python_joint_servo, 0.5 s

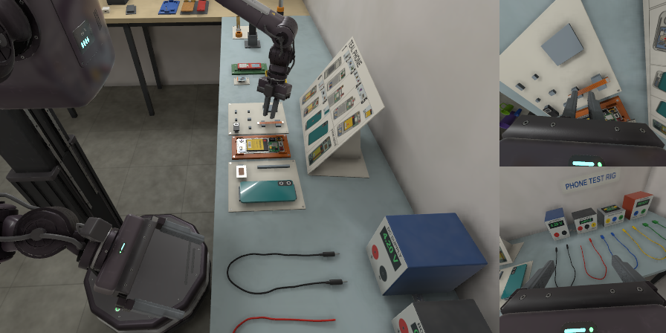R joints 1 102 -93 139 74 -22 -117, 322 -384 222, 88 -15 -46, -20 -98 -7, 110. L joints 73 34 -105 51 -66 19 -18, 530 278 42, -16 -22 -96, 80 -60 0, 19. Torso joints 816. Base. Camera 412 -585 681, 4 69 -73, 100 -5 0
right.servo_j([0.025, 1.780, -1.620, 2.432, 1.287, -0.380, -2.047])
right.gripper.move(0.110)
left.servo_j([1.272, 0.590, -1.832, 0.883, -1.159, 0.335, -0.312])
left.gripper.move(0.019)
torso.move(0.816)
base.move(0.000, 0.000, 0.000)

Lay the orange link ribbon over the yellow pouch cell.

left.servo_j([1.325, 0.656, -1.895, 1.159, -1.069, 0.041, -0.377])
